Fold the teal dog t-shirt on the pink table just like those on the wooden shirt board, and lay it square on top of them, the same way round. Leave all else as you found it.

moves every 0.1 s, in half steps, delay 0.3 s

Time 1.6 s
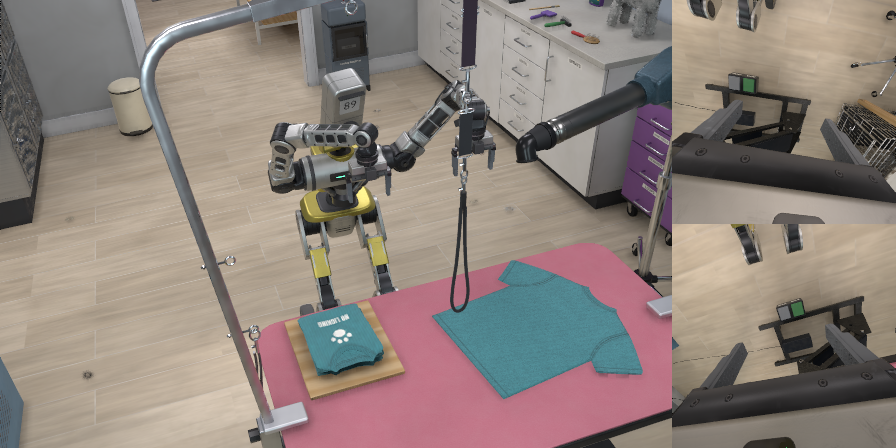C535 R505785692500600500597500523110e441744723 L591786724500600500597500523110e587750793

hold
R500498500 L500498500
R500490500e500490500 L500490500e500490500
R500478500e500478500 L500478500e500478500
R500468500e500466500 L500468500e500466500
R500460500e500460500 L500460500e500460500
R500452500e503458501 L500452500e499456498
R500448500e503458501 L500450500e497456499
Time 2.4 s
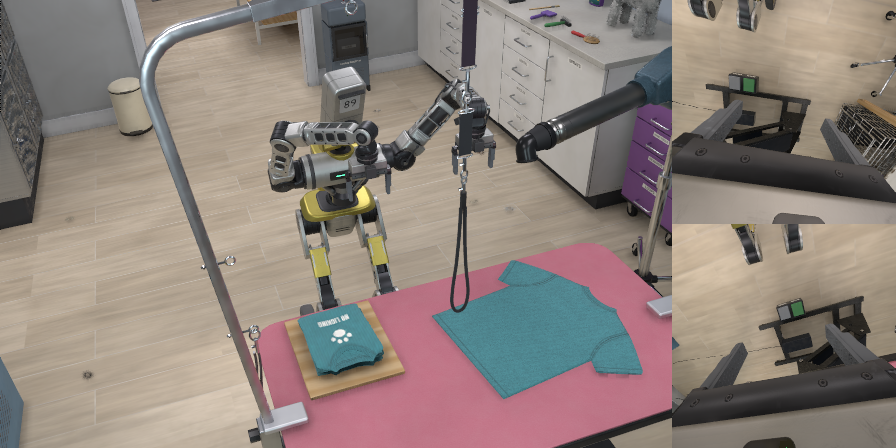C535 R505782692500600500597500523110e441742723 L591784723500600500597500523110e587747793

R500452500e503458501 L500452500e497456499
R500456500e500458500 L500456500e500458500
R500458500e500458500 L500458500e500458500
R500460500e499458498 L500460500e500458500
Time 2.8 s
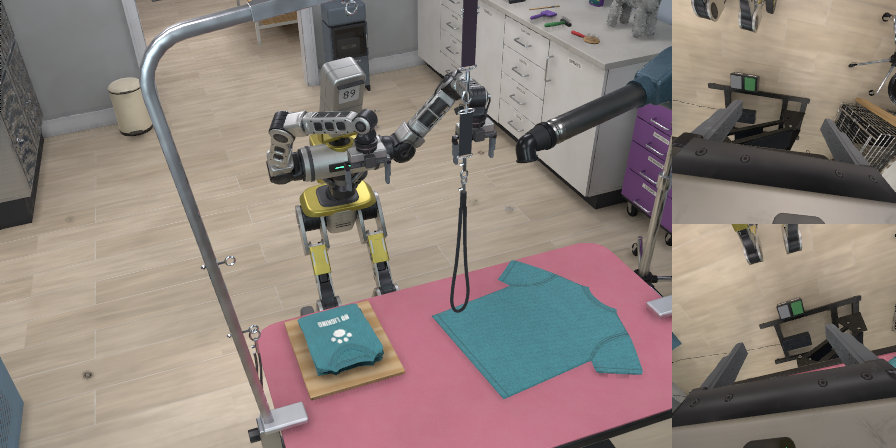C535 R505773692500600500597500523110e442733723 L591774724500600500597500523110e586738793

R500460500e500458500 L500460500e500458500
R500458500e500458500 L500458500e500458500
R500458500e500458500 L500458500e500458500
R500458500e500458500 L500458500e500458500
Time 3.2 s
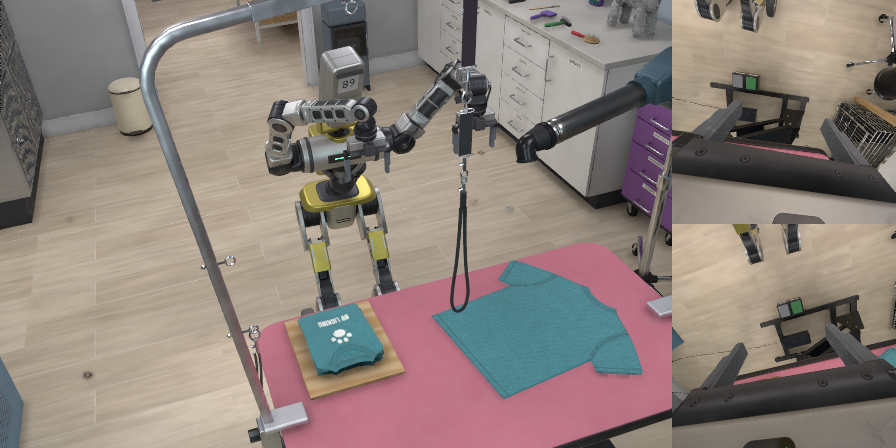C535 R505763692500600500597500523110e442724723 L591765724500600500597500523110e586729793

R500462500e500458500 L500460500e500460500
R500460500e500460500 L500460500e500460500
R500460500e500460500 L500462500e500460500
R500460500e500460500 L500460500e500460500
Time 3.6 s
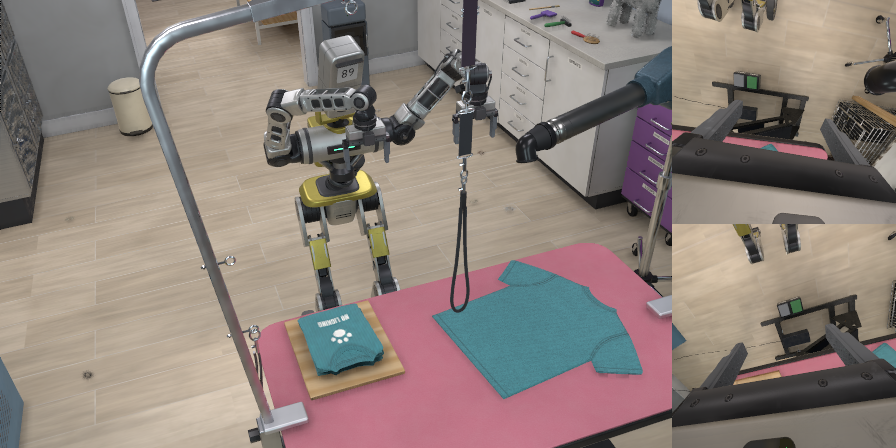C535 R505754692500600500597500523110e442715724 L591756724500600500597500523110e586720793

R500462500e500460500 L500460500e502460499
R500460500e500460500 L500458500e500460500
R500460500e499460498 L500462500e500460500
R500460500e499460498 L500462500e500460500
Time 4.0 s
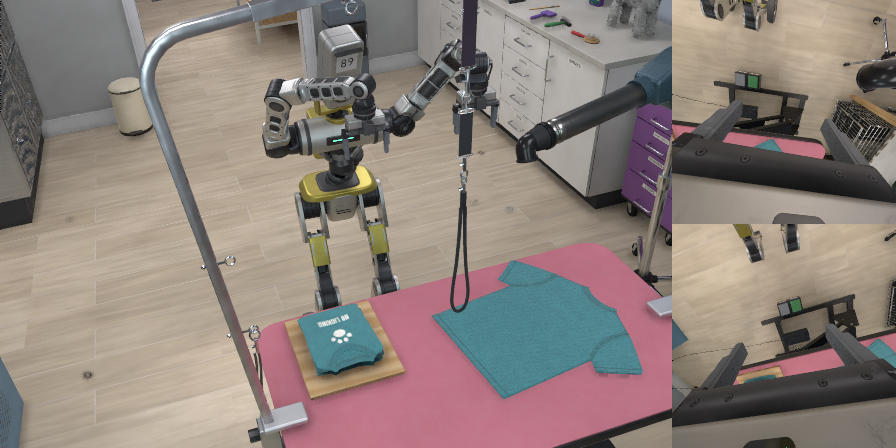C535 R505746692500600500597500523110e442706724 L591747724500600500597500523110e586712793

R500460500e500458500 L500460500e500460500
R500462500e500458500 L500460500e502460499
R500468500e497458499 L500468500e503462501
R500478500e497466497 L500478500e503470503
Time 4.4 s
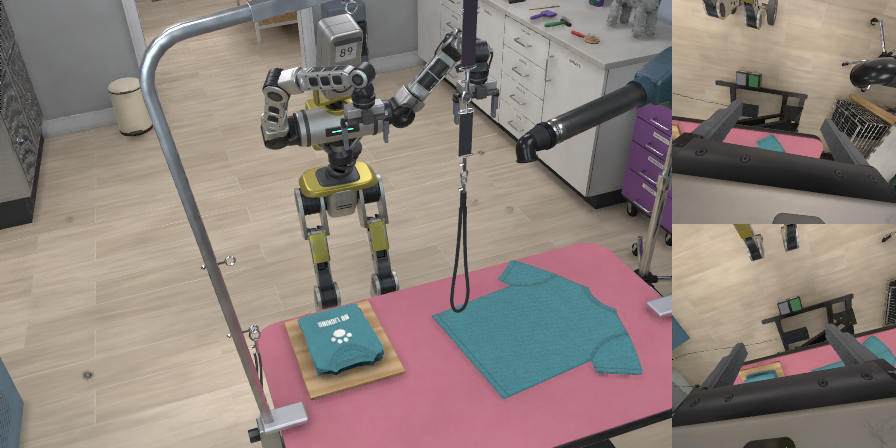C535 R505737692500600500597500523110e442698723 L591739724500600500597500523110e586703793

R500488500e497482499 L500488500e503484501
hold
hold
B500500501
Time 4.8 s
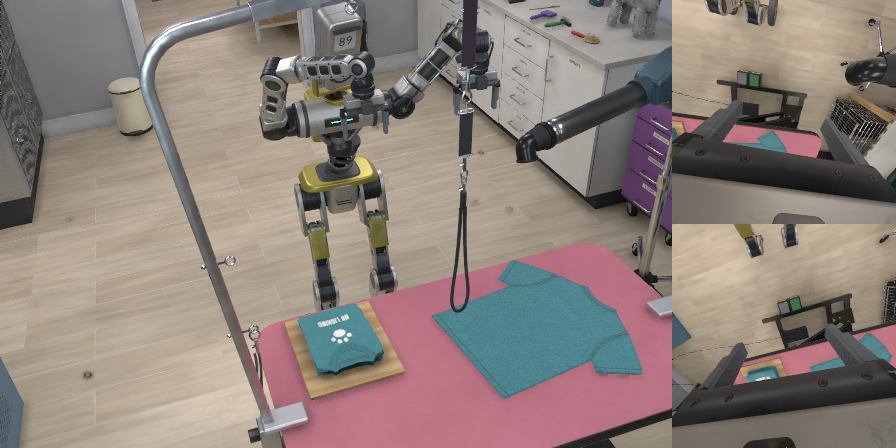C535 R505730692500600500597500523110e441689723 L591732724500600500597500523110e587695793

B500500509
B500500522
B500500537
R503500501 L503500503 B500500549
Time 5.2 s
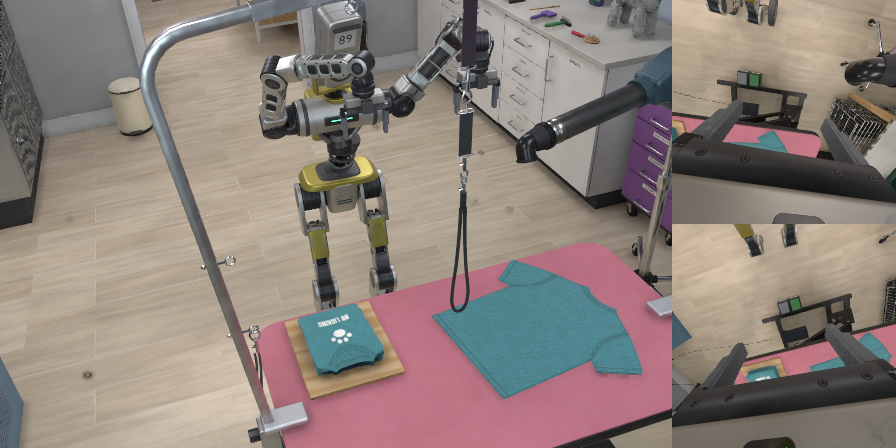C535 R505730692500600500597500523110e441689723 L591731724500600500597500523110e587695793

R503500501 B500500560
B500500568
L501500502 B500500573
B500500575
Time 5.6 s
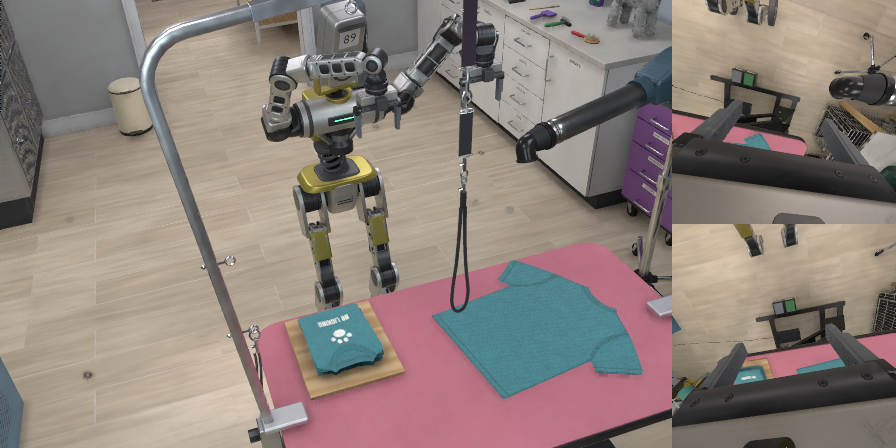C535 R516730696500600500594500535110e448689720 L598731738500600500594500534110e586695804

B500500573
B500500567
B500500559
B500500549
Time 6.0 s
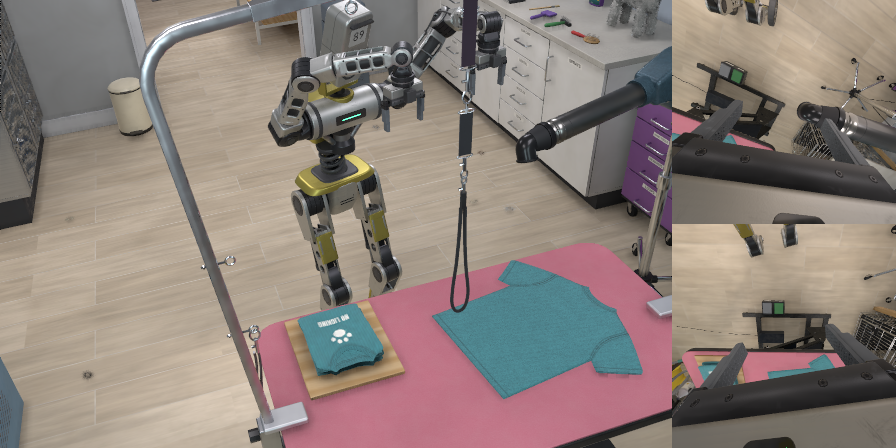C535 R536730706499600500584500554110e464689715 L606731765500600500584500554110e581695826

B500500537
L499500498 B500500522
L498500496 B501500508
R498500496 B509500500
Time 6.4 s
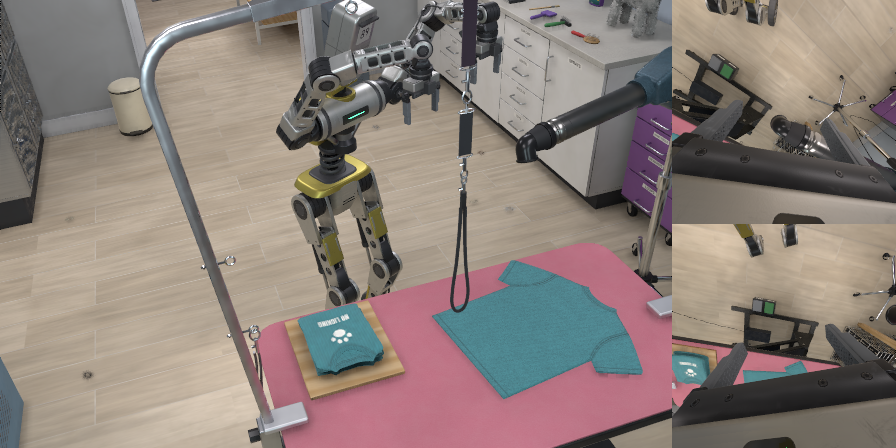C535 R549730716499600500574501567110e477689713 L609731786500600500574500567110e573695844

L500498496 B521500499
B534500500
B546500500
B555500500
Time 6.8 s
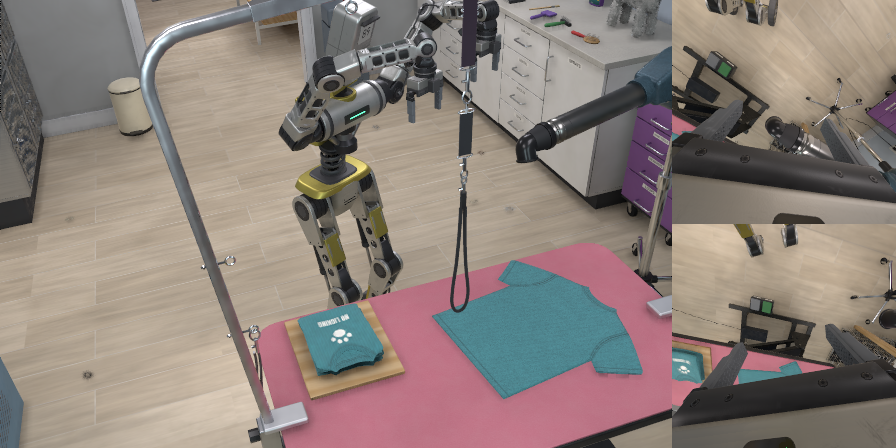C535 R552730717500600500572500569110e481689712 L610731788500600500573500569110e571695846

B561500500
B564500500
B565500500
B562500500
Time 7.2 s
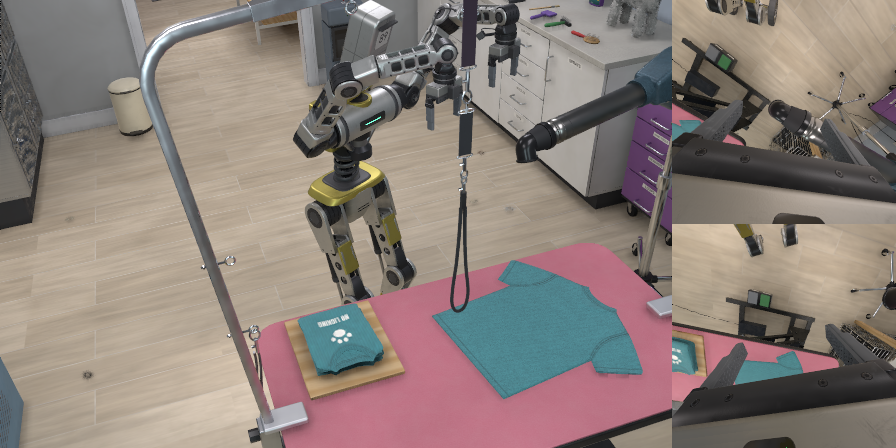C535 R566730701500600500572500569110e493689699 L624731772500600500573500569110e584695833

B556500500
B548500500
R497498503 B538500500
B526500500
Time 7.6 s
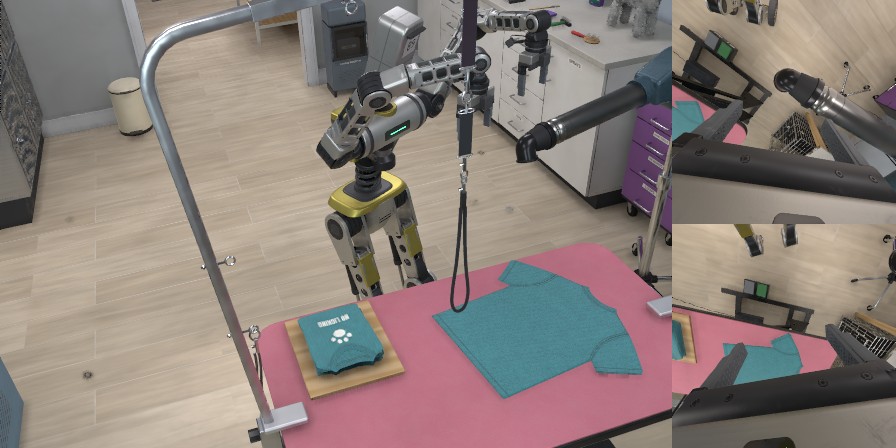C535 R585730681500600500572500569110e512689679 L643731752500600500573500569110e602695813

L497500503 B512500500
B502500494
B499500480
L497498499 B499500463
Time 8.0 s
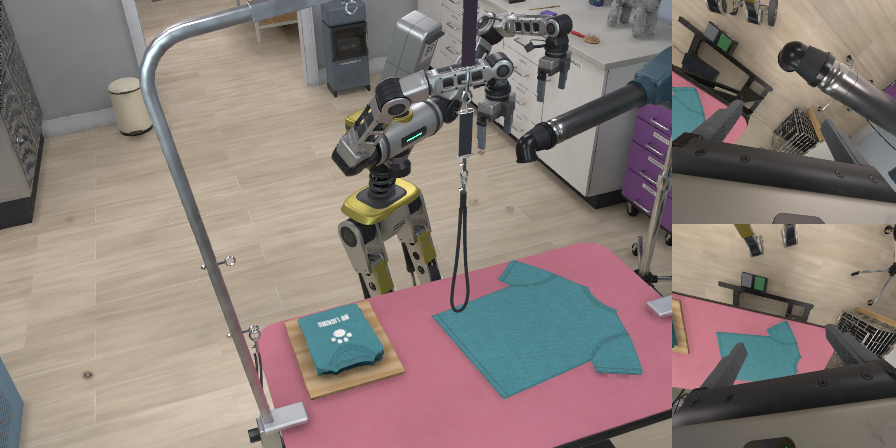C535 R595730670499600500572500569110e524689667 L653731741500600501573500569110e614695800

B500500449
L500500496 B501500439
R497500499 B501500433
L499500498 B500500432
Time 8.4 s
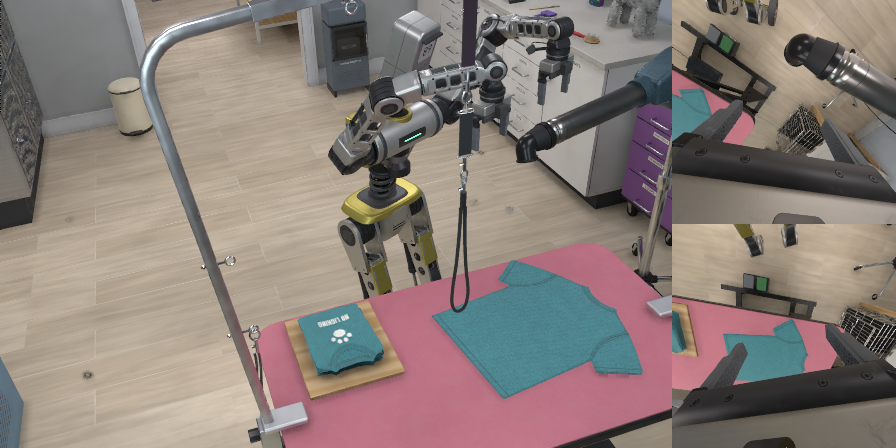C535 R589730666500600500577500564110e520689666 L652731732500600500578500563110e618695795

B500500438
B500500448
B500500462
L502500504 B500500479
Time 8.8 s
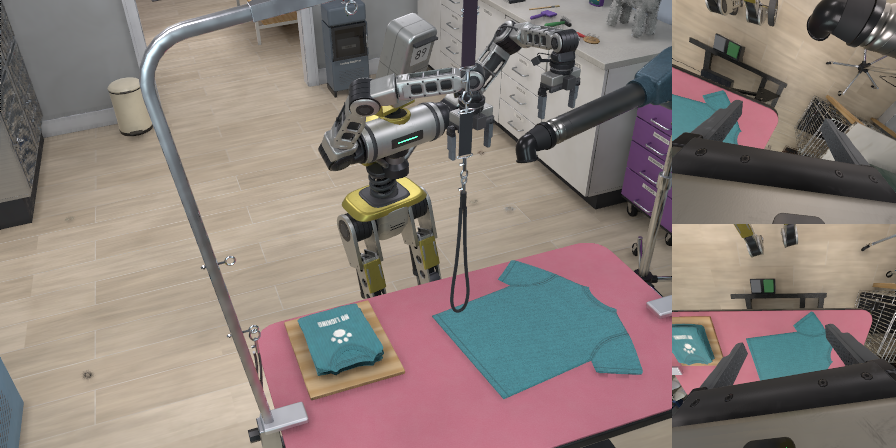C535 R573730654500600500588500547110e505689668 L648731707500600501588500547110e626695776

hold
R503498503 L503500503
hold
R500500500
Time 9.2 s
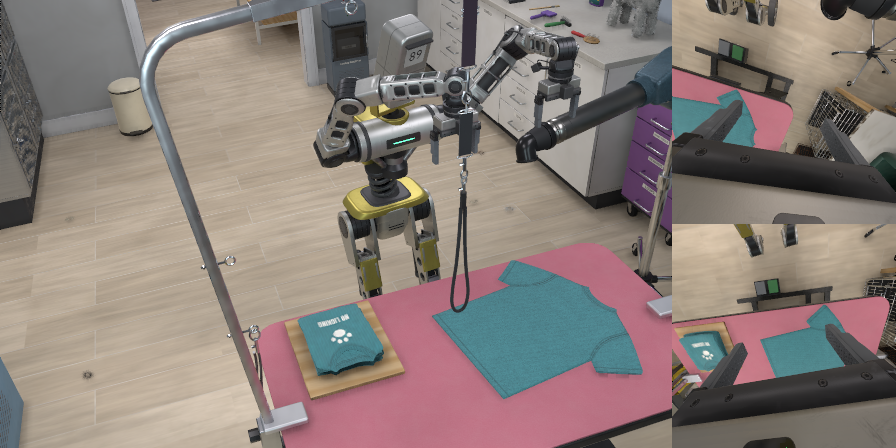C535 R564730650500600500592500538110e497689671 L644731695500600500592500538110e629695763

hold
hold
hold
R493510466500506500494
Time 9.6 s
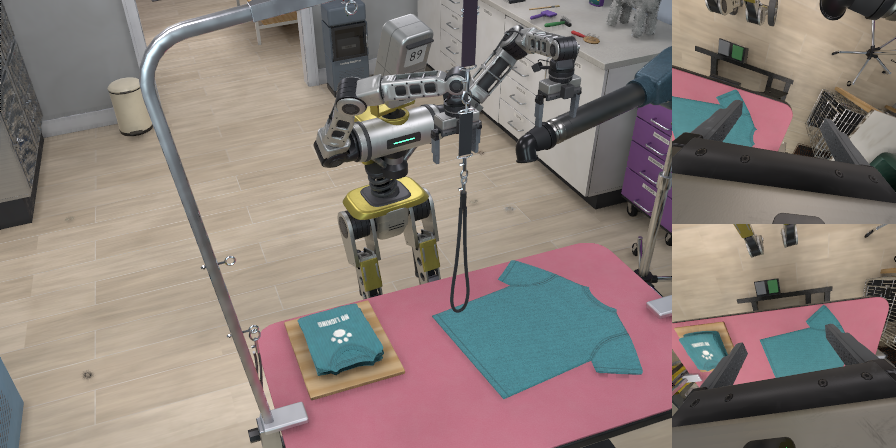C535 R565730651500600500592500539110e497689671 L644731696500600500592500538110e629695764

R484522431500512500487
R479530415500514500500
R481532419500514500494
R481532425500514500500
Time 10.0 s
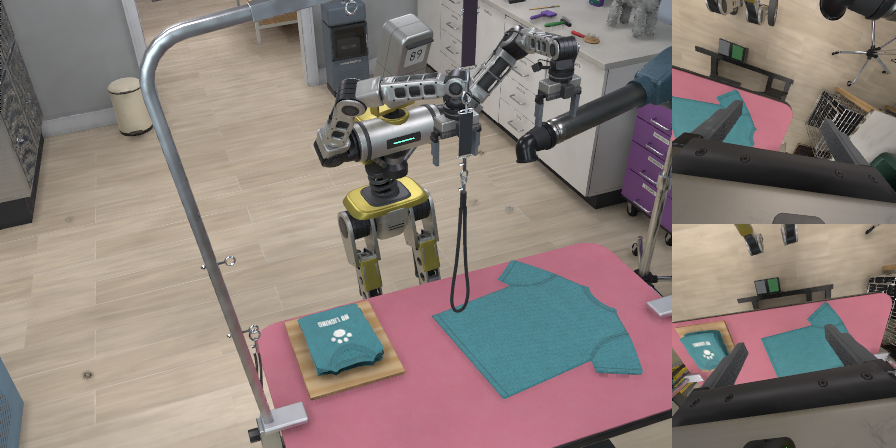C535 R564731646500600500593500536097e497690670 L644731696500600500592500538110e629695764

R482534427500514500494e504522476
R483536429498516501500
R485536434498514501494
R486538440499514498500e500534467
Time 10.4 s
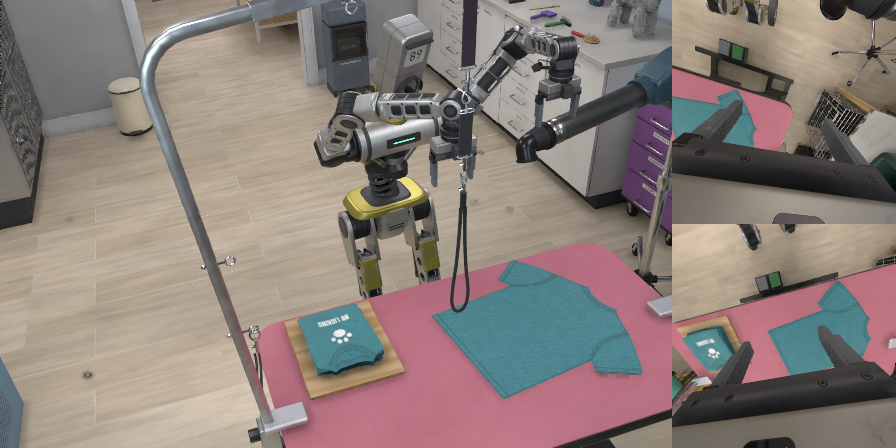C535 R559738629500600501597500526085e496695662 L644731696500600500592500538110e629695764

R486540445499514498493e496536467
R486542449500514500500
R487544453500514500494
R489546461500516500500
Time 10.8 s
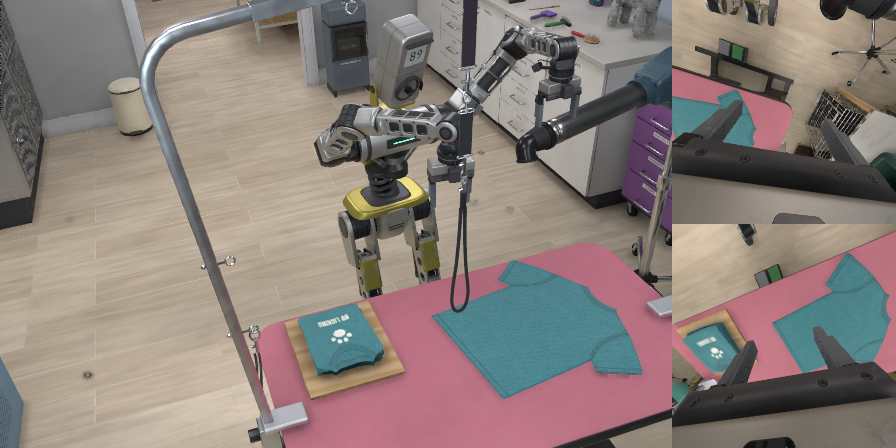C535 R556746615500600500599500516072e497701657 L644731696500600500592500538110e629695764

R490546467498516501495e492528477
R489546472498514501500
R490548474500514500496
R491552476500514500500
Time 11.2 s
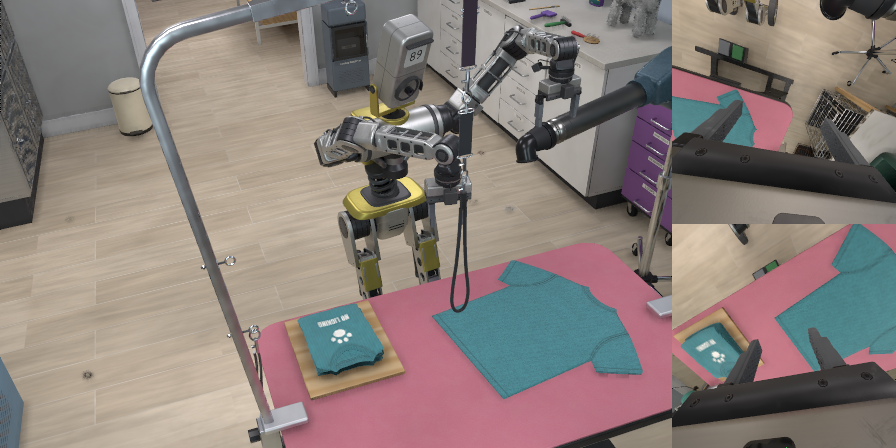C535 R553756606500600501600500504061e497708651 L644731696500600500592500538110e629695764

R492554477500514500495e489532481
R491556480500514500500
R491558480500516500495
R492562482499516498500
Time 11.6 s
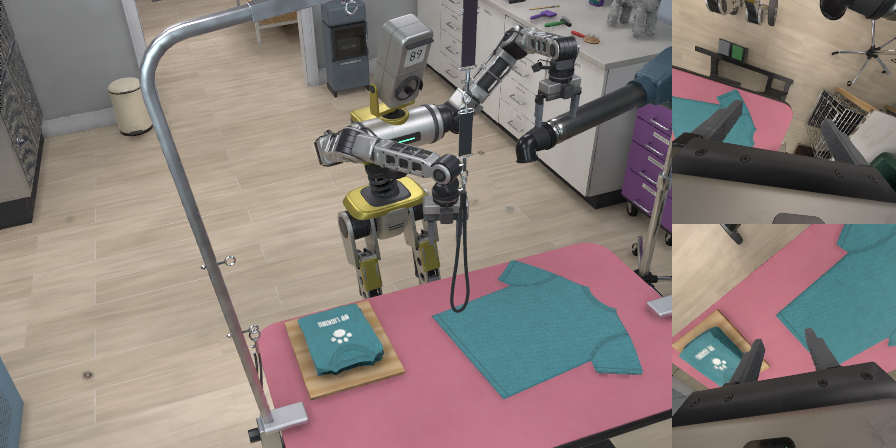C535 R551766601500600500600500494052e496714647 L644731696500600500592500538110e629695764

R492564482500514500495
R493566484500514500500
R494568487500514500496e494540483
R495568489500514500500
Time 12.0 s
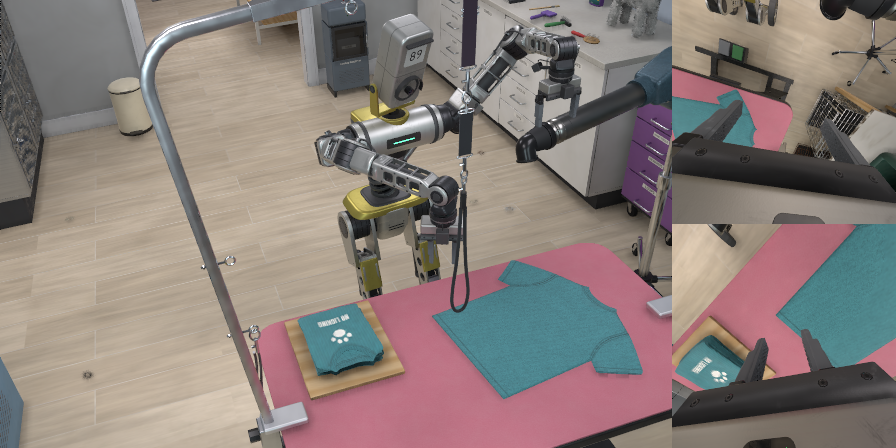C535 R549779597500600500599500483042e494720643 L644731696500600500592500538110e629695764

R496570491500516500495
R498572495498516501500
R498570496498514501500
R499544498499508498500
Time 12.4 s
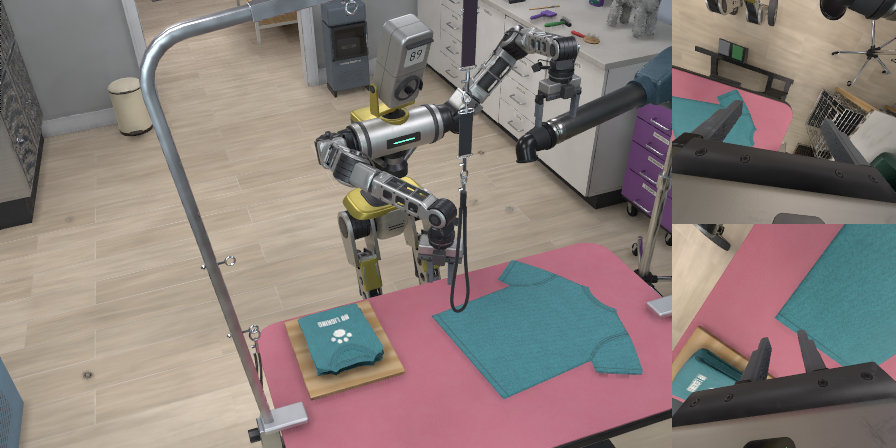C535 R548794594500600501596500472033e493728640 L644731696500600500592500538110e629695764

hold
R500500500
hold
hold
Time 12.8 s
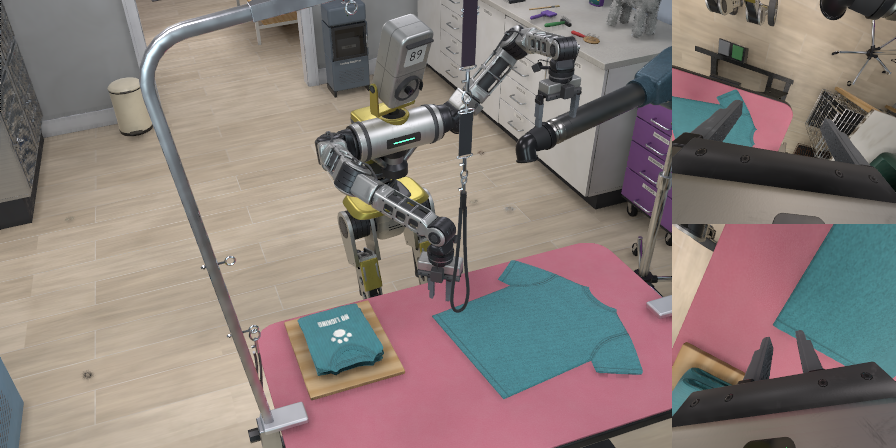C535 R548805593500600500594500465033e494734639 L644731696500600500592500538110e629695764

hold
L503502503498502501500
L504504505496502502500
L508504507495502502500
L510506508495504502500
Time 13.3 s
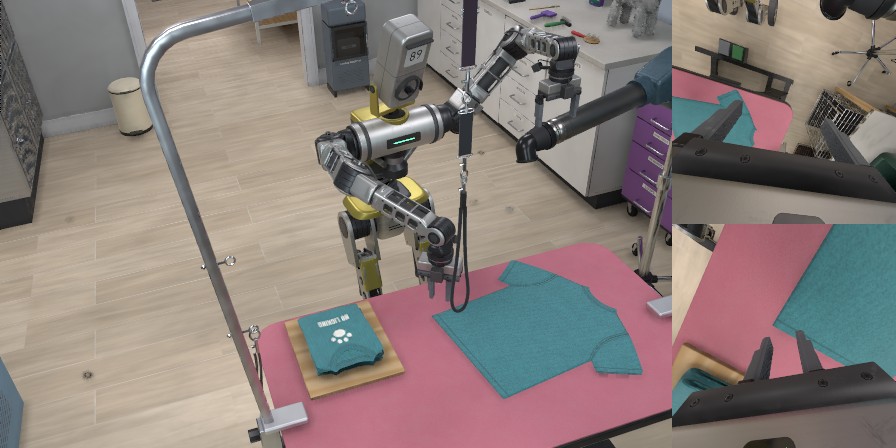C535 R548805593500600500594500465033e494734639 L644731696500600500592500538110e629695764

L513510509493506503500
L513512509491508504500
L514514511488508503500
L514516511486510504500
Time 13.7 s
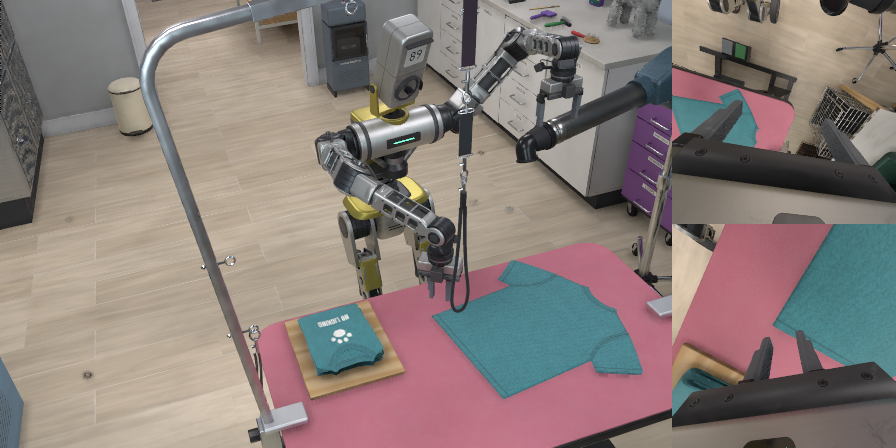C535 R548805593500600500594500465033e493734639 L646732697498600496593503536110e631697767

L513518509485512505500
L512522508483514506500e530556528
L511524504480516505500
L509526500478518505500
